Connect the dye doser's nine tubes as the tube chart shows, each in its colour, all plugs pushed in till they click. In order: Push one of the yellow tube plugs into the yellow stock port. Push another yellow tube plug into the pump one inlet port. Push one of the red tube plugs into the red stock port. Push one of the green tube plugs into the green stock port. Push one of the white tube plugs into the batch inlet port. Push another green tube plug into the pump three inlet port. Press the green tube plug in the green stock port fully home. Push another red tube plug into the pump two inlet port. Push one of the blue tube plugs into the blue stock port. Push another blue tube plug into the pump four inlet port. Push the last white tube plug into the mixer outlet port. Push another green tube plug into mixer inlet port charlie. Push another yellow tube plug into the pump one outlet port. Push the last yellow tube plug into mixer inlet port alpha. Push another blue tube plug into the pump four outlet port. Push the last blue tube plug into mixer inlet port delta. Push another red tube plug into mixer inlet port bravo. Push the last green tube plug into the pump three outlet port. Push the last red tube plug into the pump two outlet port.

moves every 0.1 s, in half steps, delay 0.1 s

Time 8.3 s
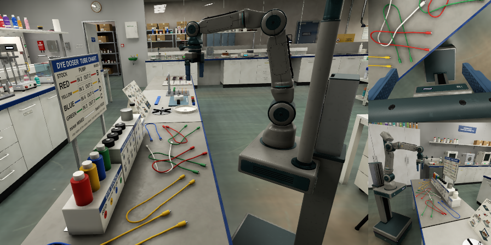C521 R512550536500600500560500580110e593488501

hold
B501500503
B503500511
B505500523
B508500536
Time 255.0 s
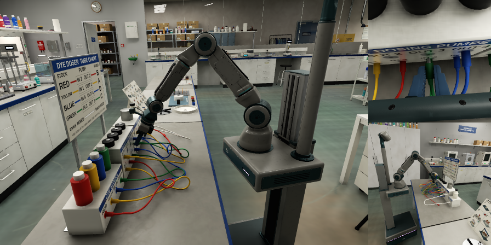C521 R434625503453588500500500600013e522509506

R480498500
R474500501
R472500501
R472500501
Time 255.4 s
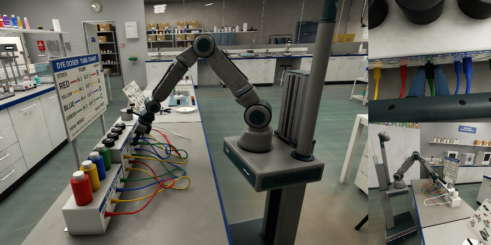C521 R432625503453588500500500600013e520510507

hold
R490500501
R500500502
R502500502
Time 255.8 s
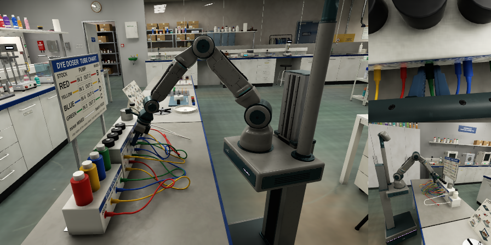C521 R431625503454589500500500600013e520511507

hold
R502498502
hold
R502498502500500500515
hold
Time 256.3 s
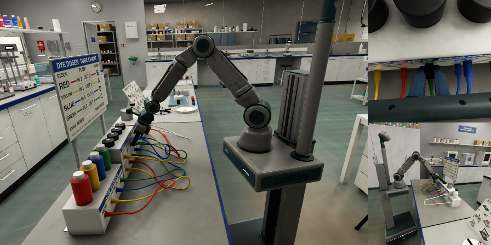C521 R431625503452588500500500600013e520510506

hold
R500500498
R500498498
R504480498
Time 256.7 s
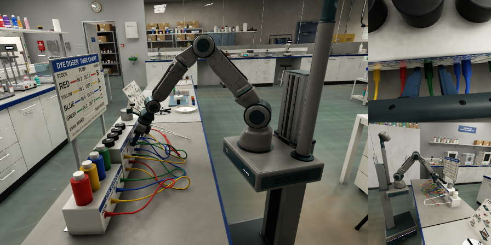C521 R431625503452588500500500600028e521510506

R508462501500502500500
R519460508500506498497
R532470520500514496500
R560478543499530490500e542468487
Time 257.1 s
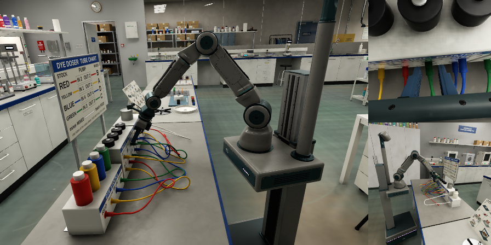C521 R433619503452588500501500600026e525507506

R583480566498546486500e550464484
R593486587496556483500e548468489
R590498595496556483500e536478498
R583508602494556485500
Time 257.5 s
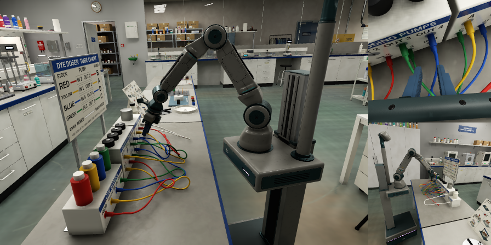C521 R448615515462592511529501596025e534500504

R577512605492556485500
R573516605490556485500
R567520602489554487500
R554526589491548489500
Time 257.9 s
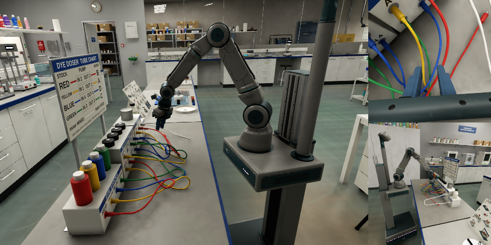C521 R464617536477596518564501577025e537499507

R540534575493540491500
R521560567491542493500
R509582563489546493500
R503582549489540495500
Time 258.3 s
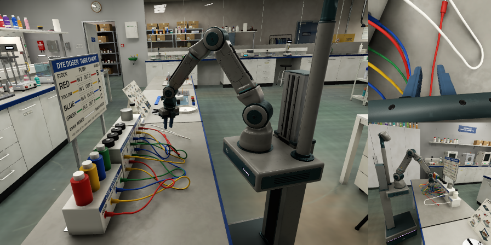C521 R473625552489598517585500553025e533504515

R501562528494526497500
R501532510498512500500
hold
hold
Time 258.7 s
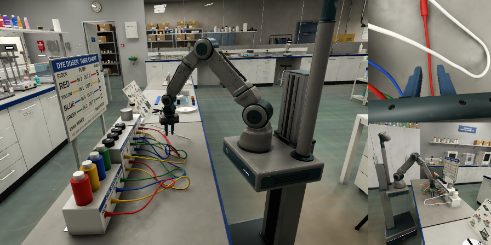C521 R473638559495599513594500534025e525513522

hold
hold
hold
R498516500492502497500
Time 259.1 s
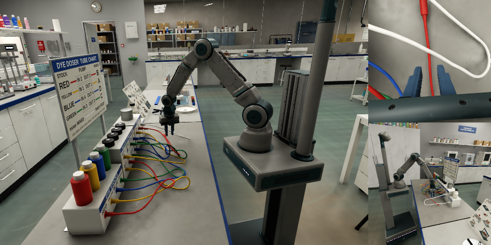C521 R473638559495599513594500534025e525513522

R498534498485504494500
R500556500477504491500
R500562498473504491500e488558569
R502556498481504494500e490550555
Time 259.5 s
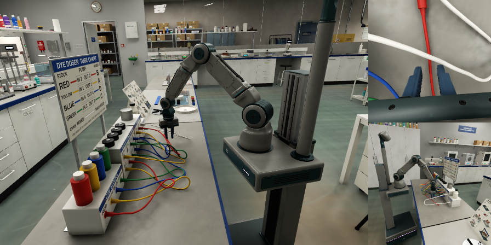C521 R473646559500600501595500532025e523518528

R500542498
R500522496498500500500
hold
R500500502
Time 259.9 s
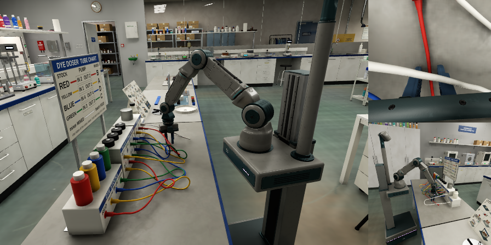C521 R473653558502600495595500531025e521526535

R500500502500500500475
hold
hold
hold
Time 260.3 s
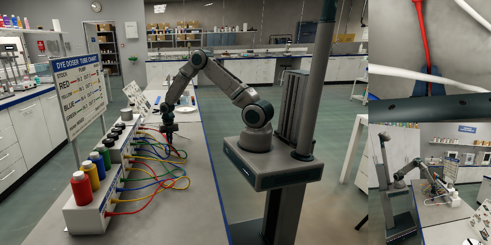C521 R473653559502600495595500531005e521526536

hold
hold
R500492498
R503486494
R508482485
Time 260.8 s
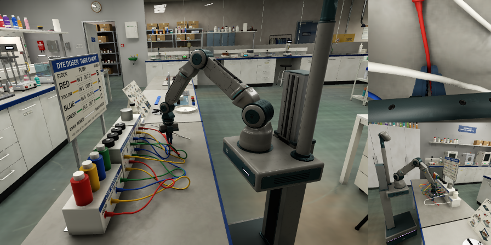C521 R473652559502600495595500531005e521525535

R516482470
R529484441
R544488414
R553488401
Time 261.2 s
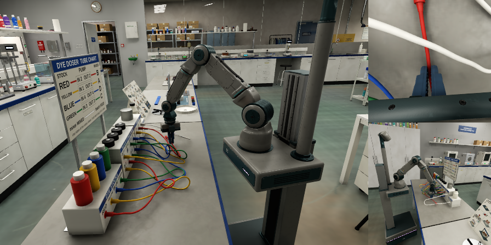C521 R477649550502600495595500531005e523520531

R555484408500502500500
R555474428500508500500
R552460452498516500500
R549448479498524500500
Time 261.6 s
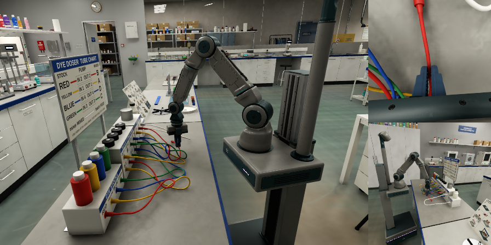C521 R488645533501600495596500528005e527511521

R548444501498530498500
R549454526500534498500
R551470548500538500500
R552494572500544500500
